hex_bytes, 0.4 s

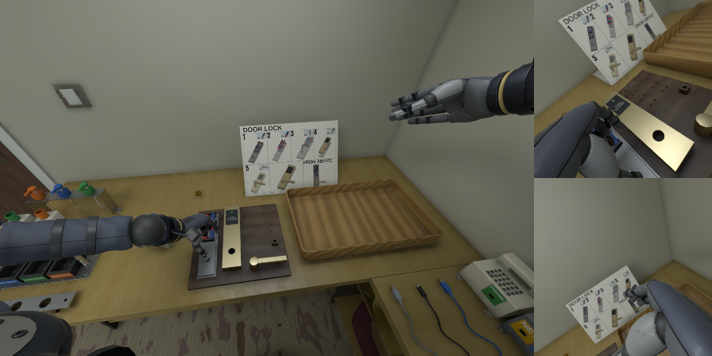R 259 174 398, -78 53 34, 50 19 85, 96, tips 15 -12 123, 21 106 124, 4 106 125, -13 107 122, -28 104 102. L -176 576 350, 24 97 -6, -28 1 -96, 47, tips 15 -4 124, 15 -89 126, 6 -44 73, -10 -40 64, -22 -40 58. Camera 1472, 0 67 75, 100 0 0

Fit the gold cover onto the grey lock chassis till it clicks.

8008008008008008000008008008008008008008008008008008008008008008008956BF82875556AD5480580080080080080080080080080080180281280880880F
